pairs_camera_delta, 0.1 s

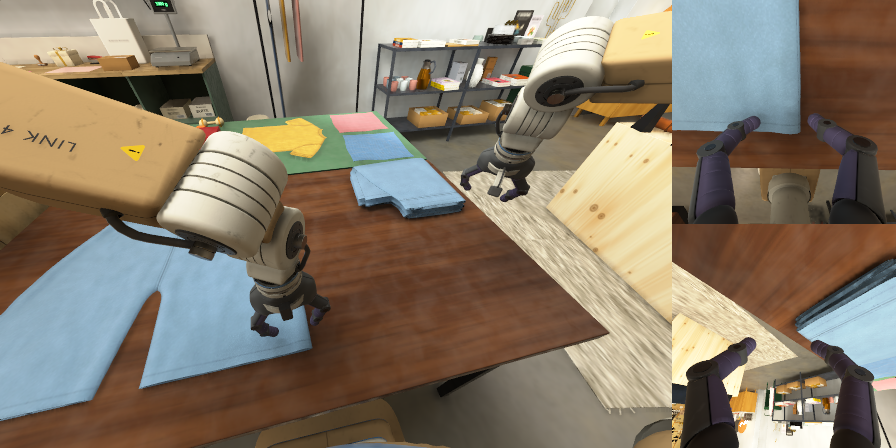R 365 -79 545, 27 37 89, -82 -39 41, 64, tips 0 -41 146, 0 40 146. L -75 180 400, 0 72 69, 96 -18 19, 56, tips 0 36 146, 0 -36 146. Base. Camera 1248, 0 -72 -69

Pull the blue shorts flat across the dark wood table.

R: position x=+0 y=+0 z=+0 grip=+1 thumb thumb_x=+0 thumb_y=+0 thumb_z=+0 index index_x=+0 index_y=+0 index_z=+0 | L: position x=+0 y=+3 z=+3 grip=+1 thumb thumb_x=+0 thumb_y=+0 thumb_z=+0 index index_x=+0 index_y=+0 index_z=+0 | base forward=+0 left=+0 turn_left=+0.0
